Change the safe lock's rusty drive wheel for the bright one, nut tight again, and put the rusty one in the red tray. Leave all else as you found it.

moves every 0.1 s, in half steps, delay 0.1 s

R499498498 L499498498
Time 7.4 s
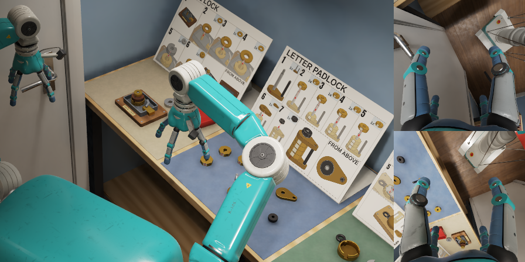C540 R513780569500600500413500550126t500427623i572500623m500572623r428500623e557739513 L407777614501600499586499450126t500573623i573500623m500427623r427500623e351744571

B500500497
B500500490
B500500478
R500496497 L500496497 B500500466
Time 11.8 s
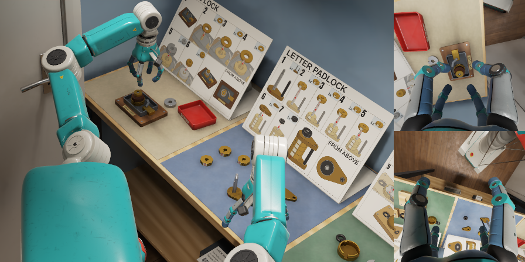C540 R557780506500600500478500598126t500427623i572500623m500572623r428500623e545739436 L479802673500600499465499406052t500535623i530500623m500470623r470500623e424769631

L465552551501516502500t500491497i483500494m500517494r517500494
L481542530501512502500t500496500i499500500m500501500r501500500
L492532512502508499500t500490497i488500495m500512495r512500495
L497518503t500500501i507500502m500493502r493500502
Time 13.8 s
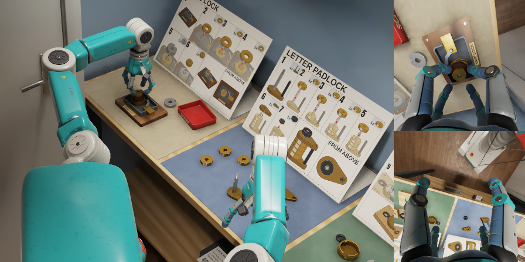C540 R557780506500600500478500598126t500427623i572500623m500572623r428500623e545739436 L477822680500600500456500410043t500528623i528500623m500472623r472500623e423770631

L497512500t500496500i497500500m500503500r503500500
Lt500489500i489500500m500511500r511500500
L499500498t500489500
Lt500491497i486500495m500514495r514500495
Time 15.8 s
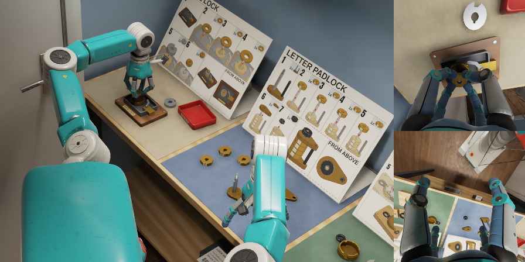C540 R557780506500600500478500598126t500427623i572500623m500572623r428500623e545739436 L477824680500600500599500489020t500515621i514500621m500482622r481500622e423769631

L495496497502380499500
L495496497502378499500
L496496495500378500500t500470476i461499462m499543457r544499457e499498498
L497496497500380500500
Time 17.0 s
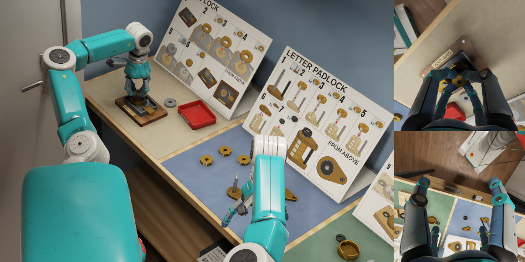C540 R556780506500600500478500598126t500427623i572500623m500572623r428500623e545739436 L476824679500600500415500553020t500515621i514500621m500482622r481500622e423768630

L503494500502380499500t500491496i487500494m499515493r516500493e504498502
L504496502500396500500t500501500i501500500m500500501r500500501
L503496503500478500500t500502500i501500500m500498500r498500500
L501498502500568500500t500502499i502500499m500497499r497500499
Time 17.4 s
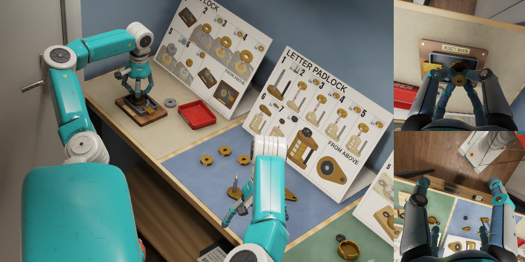C540 R556780506500600500478500598126t500427623i572500623m500572623r428500623e545739436 L476823679500600500400500497025t500519622i518500622m500480623r479500623e423767630

L498500501500612500500t500502499i502500499m500496499r496500499e500506503
L498500501498620501500t500502499i502500499r497500500
L498498501498620501500
L500500500498620501500e500504500
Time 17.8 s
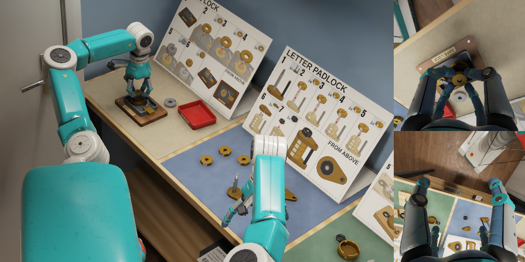C540 R556780506500600500478500598126t500427623i572500623m500572623r428500623e545739436 L476824680500600500432500573030t500521621i520500621m500477622r476500622e423768630

L500498500500622500500
L497498500500620500500t500499500
L497498500498620501500e501504502
L500498500498620501500t500500501i501500500
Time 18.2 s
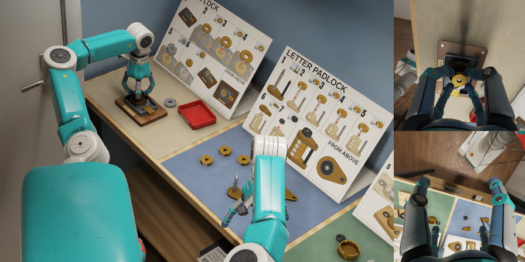C540 R556780506500600500478500598126t500427623i572500623m500572623r428500623e545739436 L476824680499600500515500599030t500520621i520500621m500476622r476500623e423769630

L500496500497620500500t500503501i503500501m500499501r499500500
L499498498497618500500t500504501i504500501e496506498
L499498498500620500500t500504501m500498501
L499498498500620500500i503500501r499500500
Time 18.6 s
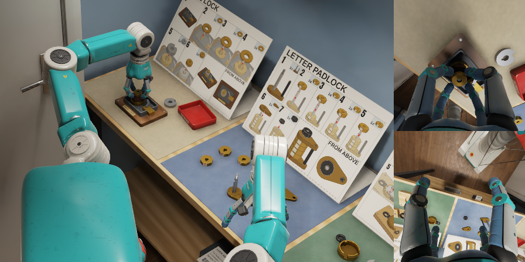C540 R556779506500600500478500598126t500427623i572500623m500572623r428500623e545739436 L476824680500600500587500550035t500524622i523500622m500475623r475500623e423769631

L497498500500620500500t500502501
L500496500497620500500e500506500
L500498500498620501500
L498498501500618500500
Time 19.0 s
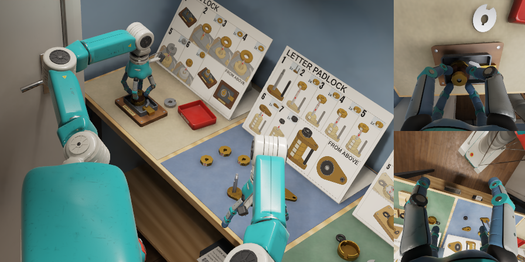C540 R557780506500600500478500598126t500427623i572500623m500572623r428500623e545740436 L477824680500600500593500463037t500525623i525500623m500475623r475500623e423770631

L497496500500618500500e498504501
L499496498498620501500
L500498500498620501500
L500498500497620500500t500496500i497500500m500504500r503500500e500504500
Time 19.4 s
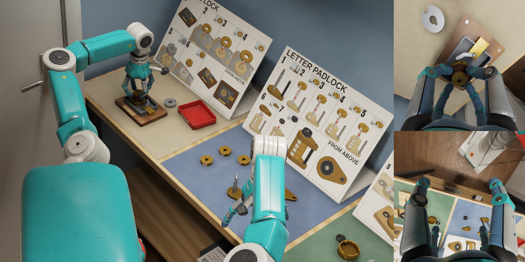C540 R556780506500600500478500598126t500427623i572500623m500572623r428500623e545739436 L476824680500600500530500405037t500526623i525500623m500475623r475500623e423770631

L499498498497620500500t500495500i496500500m500505500r504500500
L497498500500612500500t500495500
L497498500500570500500t500495500i496500500m500505500r504500500
L500498500500526500500t500495500i496500500m500505500r504500500
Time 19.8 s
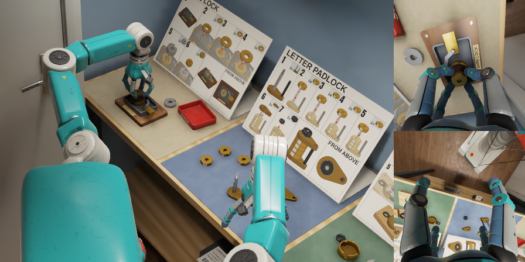C540 R557780506500600500478500598126t500427623i572500623m500572623r428500623e545739436 L476824680500600500458500409027t500520623i521500623m500479623r479500623e423770631

Li496500500r504500500
Lt500499499i499500500m500501499r501500500
L500498500500492500500t500485492i481500490m500521489r519500490
L500498500500450500500t500474483i466500476m500535474r533500476e500506500
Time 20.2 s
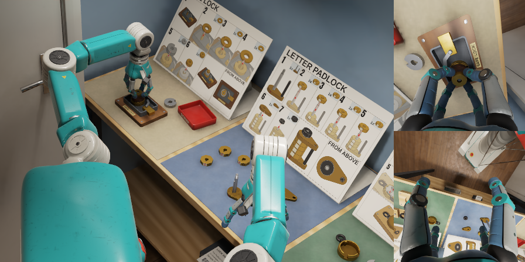C540 R556780506500600500478500598126t500427623i572500623m500572623r428500623e545739436 L476824680500600500458500409023t500518623i519500623m500482623r481500623e423770631

L499496498502406499500t500470478i463500469m500539467r537500469
L499496498502384499500t500471479m500538468
L499494498502382499500i463500469m500538467r537500469e501498502
L500494500502382499500t500470477i462500466m500540463r538500466
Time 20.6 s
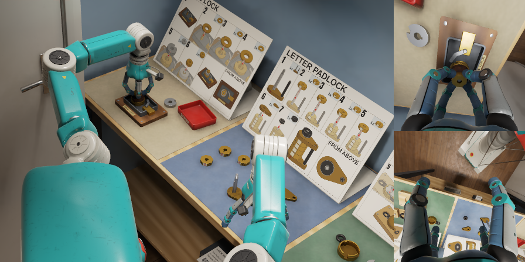C540 R557780506500600500478500598126t500427623i572500623m500572623r428500623e545739436 L476824680500600500534500406020t500517622i517500621m500483622r483500621e423770631

L500494500502380499500t500469475i461500464m500541461r539500464
L500494500502378499500e500500500
L500494500502380499500t500468475i460500463m500542460
L500494500502380499500i460500462m500542459r540500462
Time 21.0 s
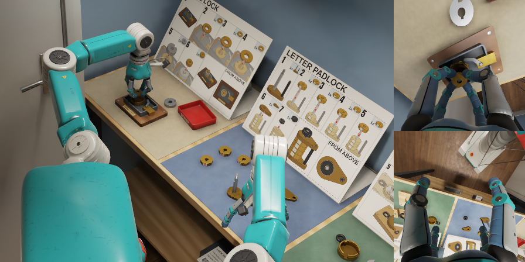C540 R556780506500600500478500598126t500427623i572500623m500572623r428500623e545739436 L476824680500600500595500468020t500516622i517500621m500483622r483500621e423770630

L500494500500382500500t500468474i460500461m500542458e503498500
L500494500500382500500
L500494500502380499500
L500494500503380500500i460500462e500500500
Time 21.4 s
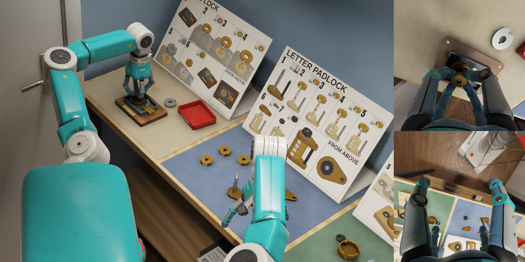C540 R556780506500600500478500598126t500427623i572500623m500572623r428500623e545739436 L476824680500600500584500554020t500516622i517500621m500483622r483500621e423769630

L500494500502380499500
L500494500502380499500
L500494500502380499500
L500494500500380500500e503500500
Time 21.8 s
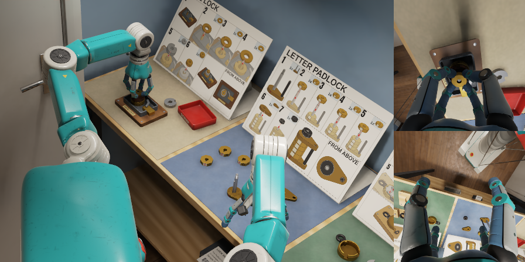C540 R556780506500600500478500598126t500427623i572500623m500572623r428500623e545739436 L476824680500600500511500599020t500516622i517500621m500483622r483500621e423768630

L500494500500380500500
L500494500503380500500
L500494500503380500500e501500502
L500494500502380499500
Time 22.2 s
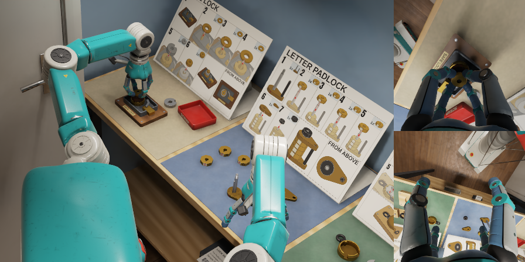C540 R556779506500600500478500598126t500427623i572500623m500572623r428500623e545739436 L476824680500600500429500570020t500516622i517500621m500483622r483500621e423768630

L500494500502380499500t500474482i466500473m500536471r534500474
L500494500502380499500t500490495i486500493m500515493r513500493
L500494500500396500500t500501500i501500500m500499500r499500500e501504502
L500494500500480500500t500502500i501500500m500498500r498500500
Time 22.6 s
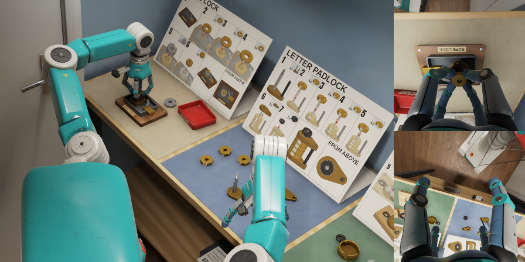C540 R556780506500600500478500598126t500427623i572500623m500572623r428500623e545739436 L476824680500600500400500493022t500518622i518500622m500482623r482500622e423768630

L500496500500568500500t500502500i502500500m500497500r498500500
L499498498500610500500t500503500i503500500m500496500r497500500
L497498500498618501500t500502499r497500500
L497498500498620501500t500502499e501504502
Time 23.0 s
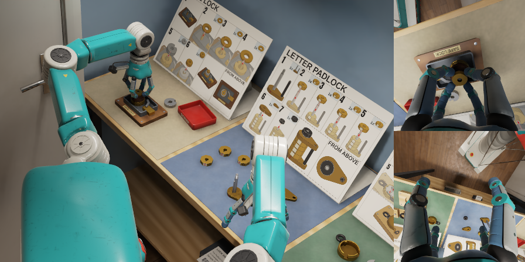C540 R557780506500600500478500598126t500427623i572500623m500572623r428500623e545739436 L477824680500600500418500557030t500522622i522500622m500478622r479500622e423768630

L499498498498620501500t500502500i502500500m500497500r498500500
L499498498500620500500t500502501i503500500r497500501
L497498500500620500500t500502501m500497500e497504500
L497498500498620501500i502500501r497500501
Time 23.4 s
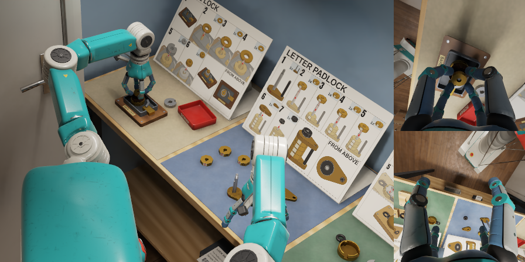C540 R557780506500600500478500598126t500427623i572500623m500572623r428500623e545739436 L477824680500600500493500600035t500524623i524500622m500476622r476500622e423768630

L498498501498618501500m500499501
L500498500500620500500e498506501
L499498498499620498500t500501500
L499498498497622500500
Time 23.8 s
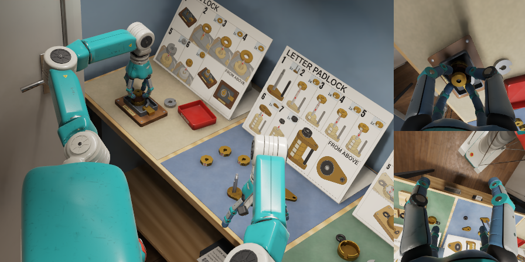C540 R556779506500600500478500598126t500427623i572500623m500572623r428500623e545739436 L477824680500600500573500568037t500525623i525500623m500475623r475500623e423769630

L499498498498620501500e500504500
L500498500500620500500
L498498501500620500500
L497496500500618500500e498504501
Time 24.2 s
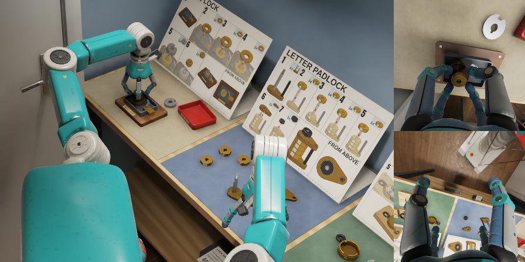C540 R557780506500600500478500598126t500427623i572500623m500572623r428500623e545739436 L476824680500600500599500485037t500526623i525500623m500475623r475500623e423769630

L499496498498620501500
L500498500498620501500
L500498500498618501500e500506500
L500496500499620498500
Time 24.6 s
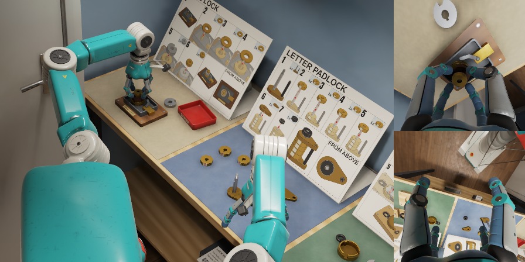C540 R557780506500600500478500598126t500427623i572500623m500572623r428500623e545739436 L477824680500600500551500414037t500526623i525500623m500475623r475500623e423770631

L497498500497620500500t500497501i496500500m500505500r503500501
L497498500498620501500t500496501i495500500m500506500r504500501e500502500
L500498500500612500500t500495500i495500500m500506500r505500500
L499498498500570500500t500494500i495500500m500506500r506500500
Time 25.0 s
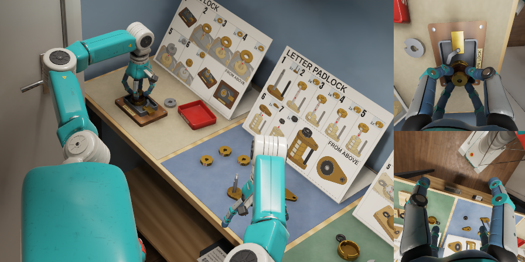C540 R557780506500600500478500598126t500427623i572500623m500572623r428500623e545739436 L477824680500600500466500406029t500522624i521500623m500479624r478500624e423771631

L499498498500526500500t500498499i499500499m500502499r502500499
Lt500489495i484500493m500516492r516500493
Lt500478487i470500480m500531479r531500480
L499496498500490500500t500469477i460500466m500541464r540500465
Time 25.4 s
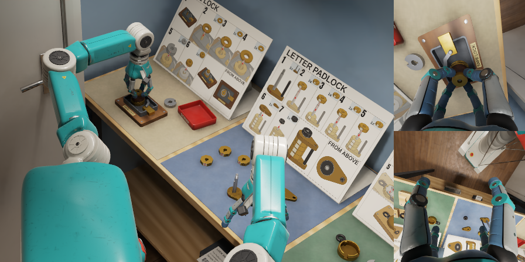C540 R557780506500600500478500598126t500427623i572500623m500572623r428500623e545739436 L477824680500600500455500411022t500518622i517500622m500483622r482500622e423770631

L499496498500450500500t500468475i459500462m500541460r541500461
L500494500500406500500t500469476i460500463m500541461r541500462e504502502
L498494501502384499500
L498494501502382499500t500471478i462500466m500540464r539500465
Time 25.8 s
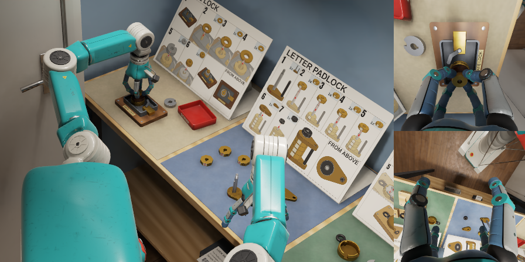C540 R557780506500600500478500598126t500427623i572500623m500572623r428500623e545740436 L476824680500600500512500401020t500517622i516500621m500484622r483500622e423771631

L498494501502380499500m500539465r539500466
L497494500502380499500t500471479i462500467m500539466r538500467e497500500
L497494500502378499500t500471478i462500466m500540464r539500465
L497494500502380499500t500470477i460500463m500541462r540500463e501498502
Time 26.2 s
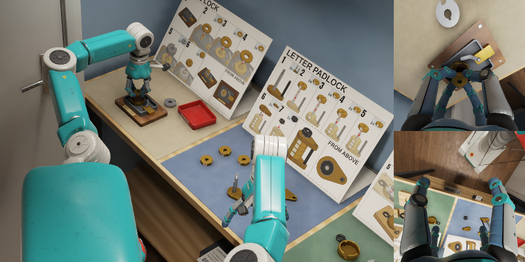C540 R556779506500600500478500598126t500427623i572500623m500572623r428500623e545739436 L476824680501600500585499447020t500517622i516500621m500484622r483500622e423770631

L499494498501380502500t500472480i463500468m500538467r538500468
L499494498501380502500t500471479i462500466m500540465r539500466e499502498
L499494498502380499500t500473480i464500469m500538468r537500469
L499494498502380499500t500477485i468500476m500533475r533500476
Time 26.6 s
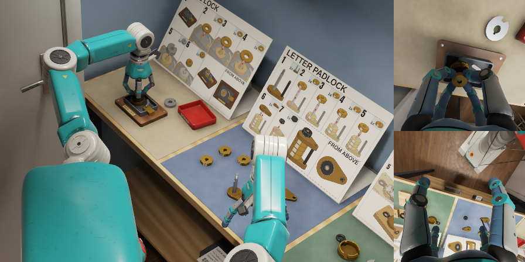C540 R557780506500600500478500598126t500427623i572500623m500572623r428500623e545739436 L476824680500600500594500534020t500517622i516500622m500483622r483500622e423769630

L499494498502380499500e500498500
L499494498502380499500t500476485m500534475
L499494498502380499500
L499494498501380502500e504498502
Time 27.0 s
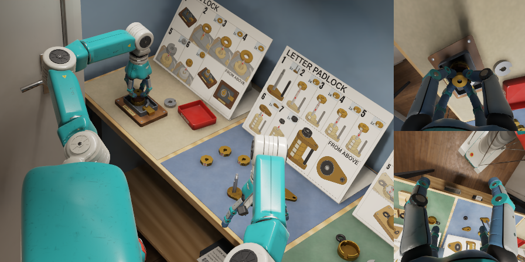C540 R557780506500600500478500598126t500427623i572500623m500572623r428500623e545739436 L476824680500600500532500595020t500517622i516500622m500483622r483500622e423768630

L499494498500382500500
L500494500502380499500
L500494500502378499500e500502500
L500494500500380500500t500477485m500533475r532500477
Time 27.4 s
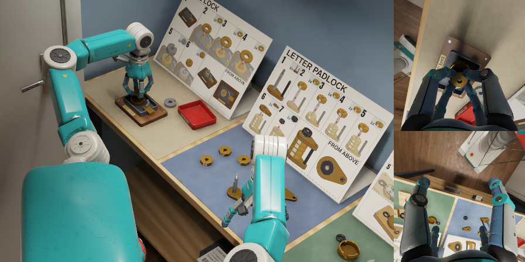C540 R557780506500600500478500598126t500427623i572500623m500572623r428500623e545739436 L476824680500600500446500584020t500517622i517500622m500483622r483500622e423768630

L500494500500382500500
L500494500501382502500t500481489i473500482m500528482r527500483
L500494500503380500500t500493497i490500496m500511496r510500496e500500500
L500494500502394499500t500501500i501500500m500499500r499500500
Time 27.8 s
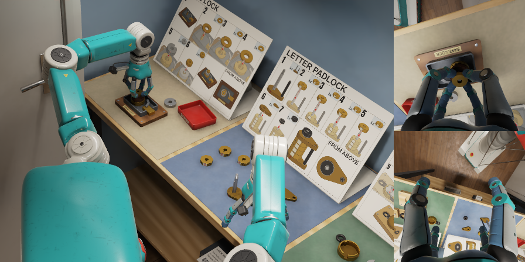C540 R557780506500600500478500598126t500427623i572500623m500572623r428500623e545739436 L476824680500600500401500511021t500518622i517500622m500483622r482500622e423768630

L500496500500478500500t500502500i502500500m500498500r498500500
L500496500498570501500t500503499i502500499m500497499r497500499
L499496498498612501500t500503499i503500499m500496499r497500499e497508500
L497498500500618500500t500504500i505500500m500494500r495500500
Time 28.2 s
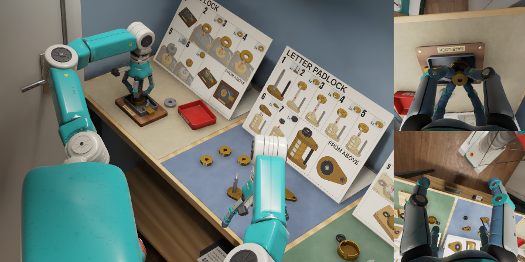C540 R557780506500600500478500598126t500427623i572500623m500572623r428500623e545739436 L477823680500600500407500537028t500522622i520500622m500480622r479500622e423768630

L497500500499620498500t500504501i506500501
L497498500498618501500i504500501m500496501r497500501
L497498500498620501500r498500501e500504500
L497498500498620501500
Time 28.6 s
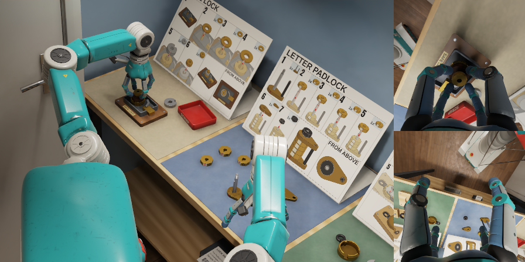C540 R557780506500600500478500598126t500427623i572500623m500572623r428500623e545739436 L476824680500600500470500595037t500525623i525500623m500475623r475500623e423768630

L497498500500620500500
L500498500500620500500e497504500
L500496500500620500500
L500496500498620501500
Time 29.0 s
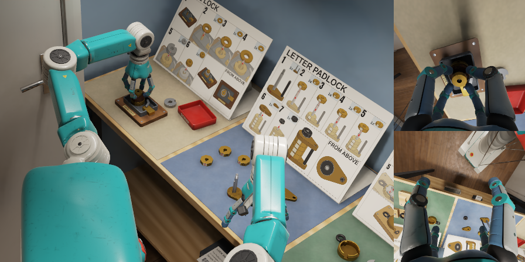C540 R556779506500600500478500598126t500427623i572500623m500572623r428500623e545739436 L477823680500600500556500583037t500526623i525500623m500475623r475500623e423769630

L499498498498620501500e500504500
L499498498497620500500
L497498500499620498500
L498498501500618500500e497504500
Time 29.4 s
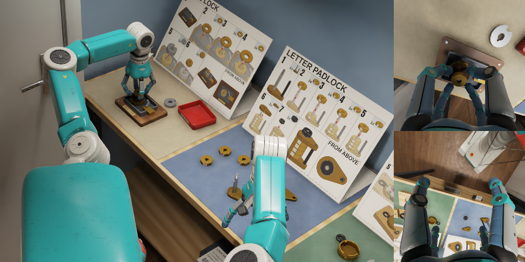C540 R557780506500600500478500598126t500427623i572500623m500572623r428500623e545740436 L476824680500600500600500508037t500526623i525500623m500475623r475500623e423769630

L499498498500620500500
L500498500498620501500
L499498498498620501500e501504502
L500496500500620500500
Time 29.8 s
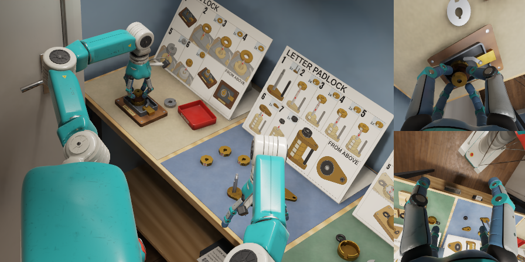C540 R557780506500600500478500598126t500427623i572500623m500572623r428500623e545739436 L476824680500600500568500427037t500526623i525500623m500475623r475500623e423770631

L498496501499620498500
L497498500498620501500t500496500i497500500m500504500r504500500e501504502
L499498498498618501500t500495500i496500500r505500500
L499498498498612501500m500505500
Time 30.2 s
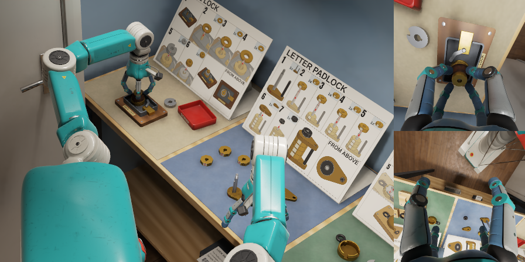C540 R557780506500600500478500598126t500427623i572500623m500572623r428500623e545739436 L476824680500600500486500401032t500523623i523500623m500477623r477500623e423770631

L499498498500572500500t500495500i496500500m500505500r505500500
Lt500495500i496500500m500505500r505500500
L498498501500504500500i496500500m500504500
Lt500499500i499500500m500502499r502500499
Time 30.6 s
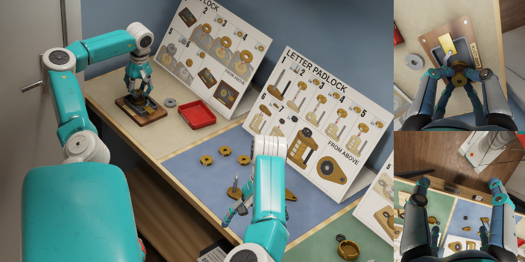C540 R556780506500600500478500598126t500427623i572500623m500572623r428500623e545739436 L476824680500600500455500410024t500519624i519500623m500481624r481500624e423770631

Lt500486492i481500490m500521488r521500488
Lt500477485i470500480m500532478r532500478
Lt500480488i474500483m500528482r528500482
L500496500500472500500t500479487i473500482m500529481r528500481e500506500
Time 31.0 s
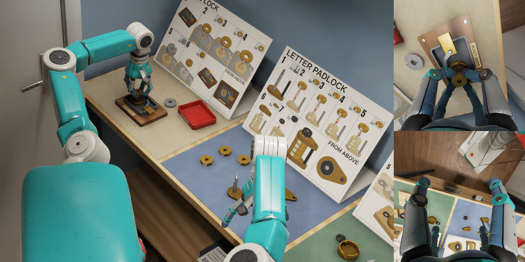C540 R557780506500600500478500598126t500427623i572500623m500572623r428500623e545739436 L476824680500600500456500410021t500517622i517500622m500483622r483500622e423770631

L500496500500426500500t500480488i474500483m500528482r528500482
L500496500502392499500i473500482m500529481r528500481
L500494500502382499500t500479487r529500481e500498500
L500496500502382499500t500477485i470500479m500532477r532500477
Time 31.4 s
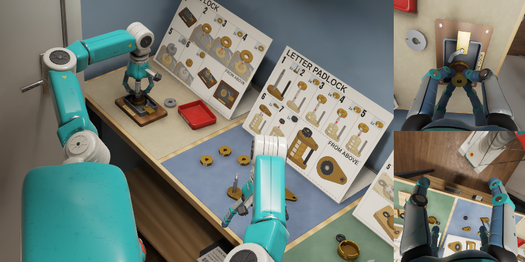C540 R556780506500600500478500598126t500427623i572500623m500572623r428500623e545739436 L476824680500600500523500403021t500517622i517500622m500483622r483500622e423770631

L500496500502380499500t500479487i473500483m500529481r529500481
L500494500502380499500t500477485i470500479m500532477r532500477e500500500
L500494500502380499500t500479488i473500483m500529481r529500481
L500496500502380499500
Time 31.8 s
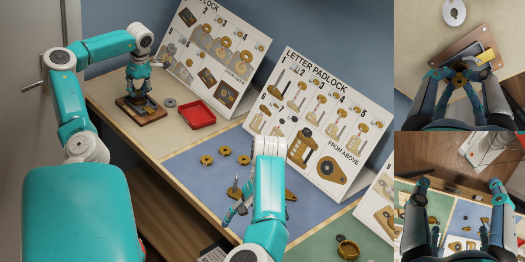C540 R557780506500600500478500598126t500427623i572500623m500572623r428500623e545740436 L476824680500600500590500457020t500517622i517500622m500483622r483500622e423770630

L500496500503380500500t500477485i470500479m500532477r532500477e500500500
L500496500502380499500i471500480m500531478r531500478
L500496500502380499500t500480487i473500483m500529481r528500481
L500494500500380500500t500477485i470500479m500532477r532500477e503496500
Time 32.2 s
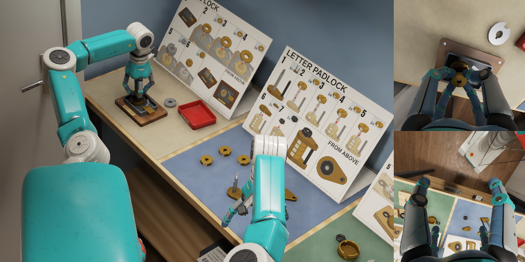C540 R556779506500600500478500598126t500427623i572500623m500572623r428500623e545739436 L476824680500600500590500544020t500517622i517500622m500483622r483500622e423769630

L500494500500380500500t500474482i466500474m500536472r535500472
L499496498502380499500t500479487i472500481m500530479r530500480e497502500
L499494498503382500500t500476484i469500477m500534475r533500476
L499494498500380500500t500477485i470500479m500532477r532500478
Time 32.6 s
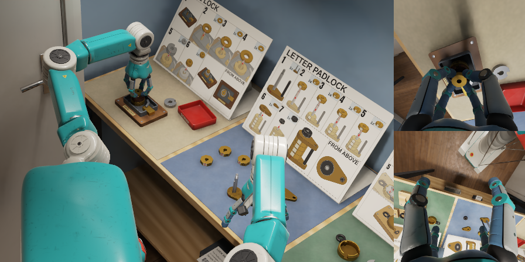C540 R556780506500600500478500598126t500427623i572500623m500572623r428500623e545739436 L476824680500600500522500598020t500517622i517500622m500483622r483500622e423769630

L499496498500380500500t500479486i472500481m500530479r529500480e503498500
L499494498503380500500
L499494498503382500500t500476484i468500477m500533475r533500476
L499494498500380500500t500473480i464500471m500537469r537500470e501500502
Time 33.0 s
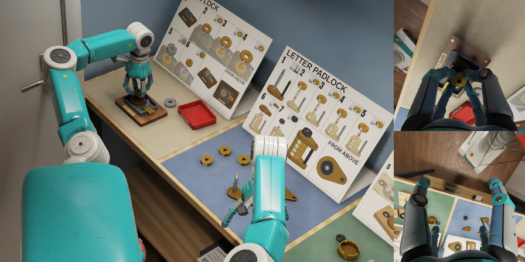C540 R557780506500600500478500598126t500427623i572500623m500572623r428500623e545739436 L476824680500600500438500578020t500517622i517500622m500483622r483500622e423768630

L499494498500380500500t500470476i461500465m500540463r540500464
L499494498502380499500t500483490i477500486m500524485r524500485
L499494498502380499500t500501500i500500501m500500501r500500501e500500500
L500494500500434500500t500502500i502500500m500499500r499500500
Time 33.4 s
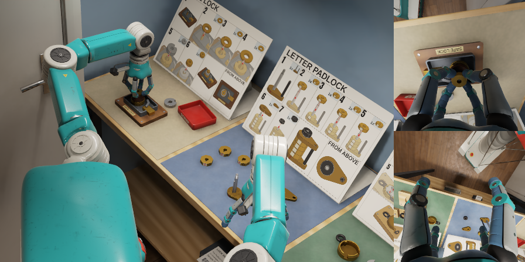C540 R557780506500600500478500598126t500427623i572500623m500572623r428500623e545739436 L476824680500600500400500500022t500518622i518500622m500482622r482500622e423768630

L500496500500528500500t500503500i503500500m500497500r498500500
L499498498500596500500t500503499i503500499m500497499r497500499
L497498500498618501500t500504500i504500500m500495500r495500500e500502500
L497498500498620501500t500505500i505500500m500495500r494500500
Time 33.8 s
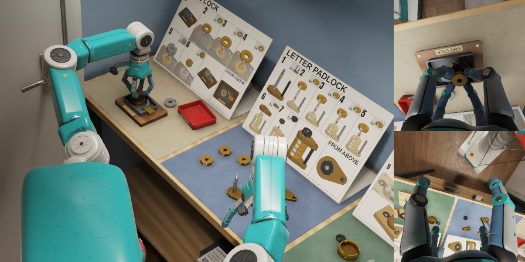C540 R556780506500600500478500598126t500427623i572500623m500572623r428500623e545739436 L476823680500600500412500547029t500522622i521500622m500479622r479500622e423768630

L500498500498618501500t500503501i504500501m500496501
L499498498500618500500t500502501e498506501
L499496498500620500500
L497496500500620500500m500499500
